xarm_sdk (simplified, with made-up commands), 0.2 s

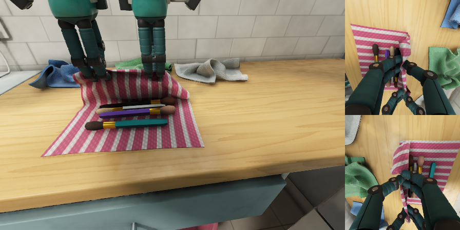R 500 -38 961, 11 -1 -99, -99 6 -11, 0, tips 0 -5 145, 12 6 146, -12 6 146. L 498 68 963, 12 -1 -99, 99 -5 12, 0, tips 0 6 145, 12 -4 147, -12 -4 146. Base. Head -11 35. Camera 195 -17 1058, 80 -16 -57, -19 -98 0
right.set_servo_cartesian([499.7, -38.1, 961.4, -173.9, -0.1, -93.4])
right.set_gripper_position(0)
right.move_thumb(0.0, -4.8, 144.9)
right.move_index(11.5, 5.7, 146.5)
right.move_middle(-11.5, 5.6, 146.0)
left.set_servo_cartesian([498.3, 68.2, 962.7, 173.0, 0.2, 87.0])
left.set_gripper_position(0)
left.move_thumb(0.0, 6.1, 145.5)
left.move_index(11.5, -4.5, 146.7)
left.move_middle(-11.5, -4.5, 146.2)
base.move(0.0, 0.0, 0.0)
head.move(-11.0, 34.9)

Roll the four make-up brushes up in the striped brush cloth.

right.set_servo_cartesian([516.6, -39.4, 962.4, -174.9, 0.0, -93.9])
right.move_thumb(0.0, 19.1, 130.0)
right.move_index(11.5, -14.2, 135.6)
right.move_middle(-11.5, -13.3, 136.1)
left.set_servo_cartesian([516.4, 67.6, 964.6, 174.1, 0.5, 86.5])
left.move_thumb(0.0, -19.7, 129.5)
left.move_index(11.5, 16.5, 134.8)
left.move_middle(-11.5, 14.4, 136.4)
base.move(-0.1, -0.1, 0.0)
